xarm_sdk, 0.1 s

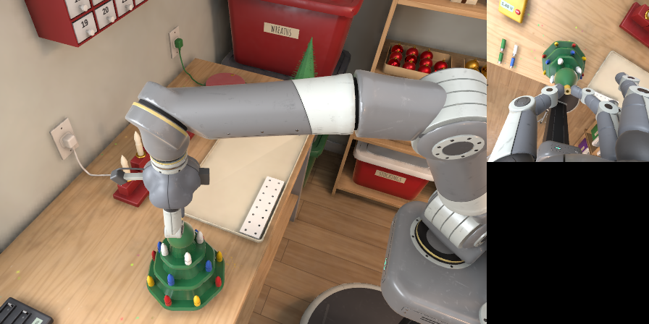R 600 266 278, 5 -5 -100, 42 -91 7, 8, tips 0 -18 175, 30 94 176, 0 14 177, -30 94 177. Camera 322 626 896, 26 -65 -72, -92 -40 3
arm.set_servo_cartesian([600.0, 265.5, 278.4, 176.0, -1.3, 24.7])
arm.set_gripper_position(47)
arm.move_thumb(0.0, -17.8, 175.1)
arm.move_index(30.3, 94.2, 176.4)
arm.move_middle(0.0, 13.9, 177.4)
arm.move_ring(-30.3, 94.4, 176.5)

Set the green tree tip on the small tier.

arm.set_servo_cartesian([600.7, 265.0, 276.7, 175.9, -1.3, 24.7])
arm.set_gripper_position(30)
arm.move_index(30.3, 95.2, 176.4)
arm.move_ring(-30.3, 94.9, 176.0)
